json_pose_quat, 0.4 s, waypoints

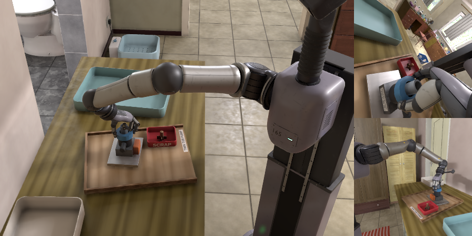R 314 -502 107, 0 0 -100, -93 37 0, 52, tips 12 6 104, 20 71 105, 5 71 105, -9 36 47. Base. Camera 1028 412 1070, -58 -54 -62, -69 73 1
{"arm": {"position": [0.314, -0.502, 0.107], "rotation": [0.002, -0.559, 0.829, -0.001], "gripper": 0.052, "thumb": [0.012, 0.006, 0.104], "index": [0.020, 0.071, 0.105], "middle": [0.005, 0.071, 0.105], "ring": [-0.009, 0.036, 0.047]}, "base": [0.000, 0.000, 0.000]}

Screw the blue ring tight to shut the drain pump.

{"arm": {"position": [0.315, -0.504, 0.106], "rotation": [0.002, -0.413, 0.911, 0.000], "gripper": 0.038, "thumb": [0.014, 0.030, 0.101], "index": [0.019, 0.059, 0.104], "middle": [0.005, 0.059, 0.103]}, "base": [0.000, 0.000, 0.001]}
